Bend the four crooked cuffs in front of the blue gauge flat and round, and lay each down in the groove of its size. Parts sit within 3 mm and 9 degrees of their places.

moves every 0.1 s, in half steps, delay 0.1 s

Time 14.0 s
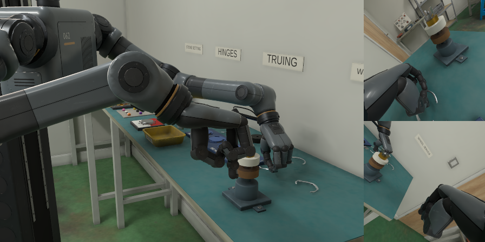C515 R519555378531593482592475528000t523544581i524548624m506544575r487540567e396538381 L562598475500600500468500595000t517463607i524448609m506456569r487459561e486544553

hold
hold
L486482499497496497500
L470466503493490490500
L452468509487480480500
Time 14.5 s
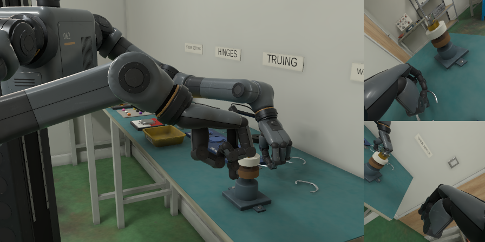C515 R519555378531594482593475528000t523544581i524548624m506544575r487540567e396538381 L559594475504600498465504594000t517463607i524448609m506456569r487459561e484548558

R499498501 L430480510478472474500
L408492509480464481500
L394500506483456494500
L389512504487452501500
L394524506493452507500
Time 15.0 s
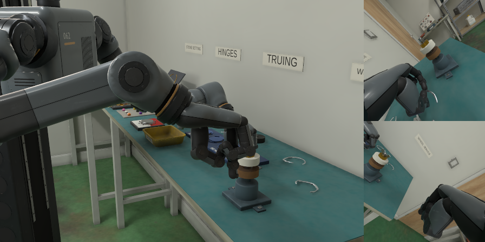C515 R519555378531593482593475528000t523544581i524548624m506544575r487540567e396538381 L535592477520597487435523573000t517463607i524449609m506456569r487459561e456569570

L409530505501456518500
L426534503510462526500
L448538499514472527500
L463538499515480525500e500504476
L479536501511488515500e505500490
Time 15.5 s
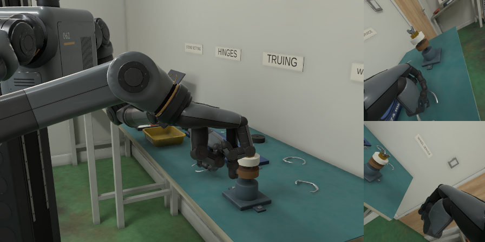C515 R519555378531593482593475528000t523544581i524548624m506544575r487540567e396538381 L516601479503600498413503549000t517463607i524449609m506456569r487459561e443575562

L490530501504494504500m500500501e497500497
L494518500t500499500i500501500m500500501
Lt500501500i500499500m500500499
L497504500t500502500i500498500m500500499
L499502499t500503500i500498500
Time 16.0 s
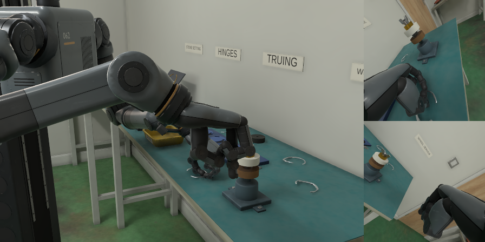C515 R519555378531593482593475528000t523544581i524548624m506544575r487540567e396538381 L515605479501600499411501546000t517463607i524448608m506456568r487459561e442575562

L499492499t500503500i500497500
L499480499t500507501i501492501m500500501r500500501
L500462500i501491501m500500504r500501503
L500450500t500503501m500500505r500501504
L500446500m500500504r500501504
